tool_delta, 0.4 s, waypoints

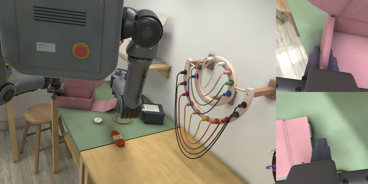R -24 665 1285, 3 93 37, 100 -5 3, 0. L -399 698 1298, 0 86 52, 100 0 0, 13. Base. Camera 722, 6 42 91, 99 -13 0

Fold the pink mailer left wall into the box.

R493500512499501506501 L497500502499501502491 B500500500
